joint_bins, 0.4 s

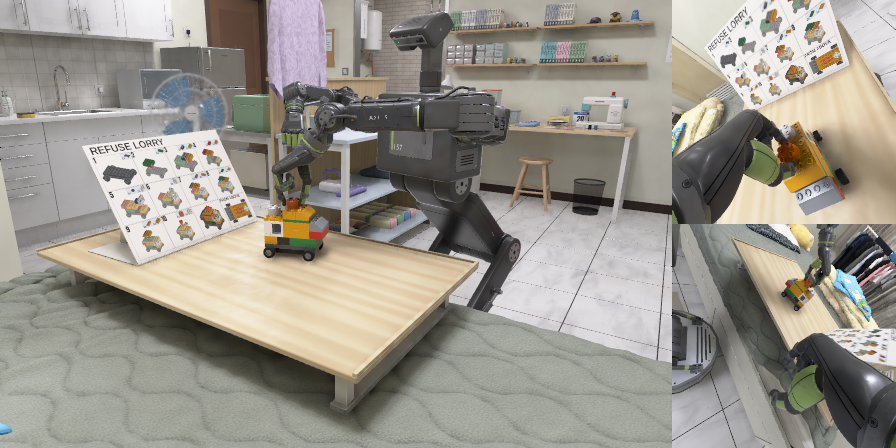R joints 81 121 -68 134 125 -68 -38, 237 -359 280, -1 0 -100, 64 77 -1, 27, tips 15 18 124, 15 76 125, 7 43 74, -10 40 66, -21 39 60. L joints 100 27 -98 86 97 -51 4, 547 18 246, -1 1 -100, -58 81 1, 15, tips 15 -25 124, 15 -66 125, 7 -45 63, -10 -43 55, -22 -42 51. Torso joints 304. Base. Camera 1209 924 529, -63 -72 -29, -75 66 0

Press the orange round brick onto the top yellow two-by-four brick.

128 128 128 128 128 128 128 72 128 128 128 128 128 128 128 128 128 128 128 128 128 128 128 128 128 128 128 128 128 128 1 129 119 124 129 136 124 128 128 128 127 128 129 128 128 128 128 128 128 128
